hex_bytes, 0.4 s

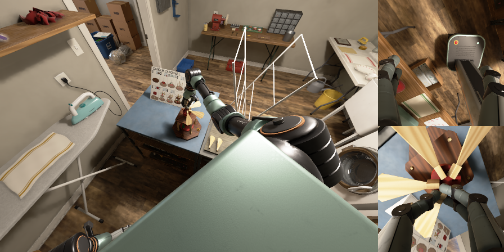R -11 634 610, -14 99 -2, -77 -12 -63, 0, tips 0 -9 145, 12 6 146, -12 10 147. L -309 673 -91, -4 100 -2, 81 4 59, 126, tips 0 75 145, 12 -74 147, -12 -74 147. Base. Camera 1684, 0 82 57, 100 0 0

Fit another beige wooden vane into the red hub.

7FD7FB83B800800800FFF800800800800800800800800800800800800800800800000800800800800800800800800800800800800
